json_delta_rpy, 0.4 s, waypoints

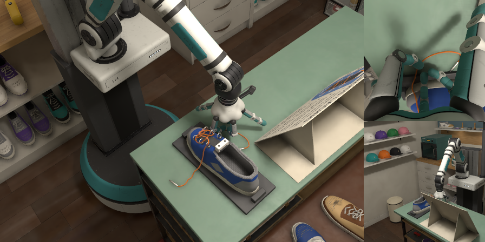R 571 113 28, 1 0 -100, 50 -87 0, 16, tips 0 -16 133, 112 -36 130, 9 13 132, -10 12 132, -113 -37 129. Base. Camera 1087 -420 1114, -48 33 -81, 66 75 -8

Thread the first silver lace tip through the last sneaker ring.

{"arm": {"position": {"x": 8.5, "y": -4.0, "z": -1.5}, "rotation": {"roll": -0.1, "pitch": 0.5, "yaw": 2.8}, "thumb": {"thumb_x": 0.0, "thumb_y": 0.4, "thumb_z": 0.1}, "index": {"index_x": 1.5, "index_y": -0.4, "index_z": -0.7}, "middle": {"middle_x": 0.0, "middle_y": -0.2, "middle_z": 0.0}, "ring": {"ring_x": 0.7, "ring_y": 1.9, "ring_z": 1.0}, "little": {"little_x": 0.0, "little_y": -0.1, "little_z": 0.3}}}
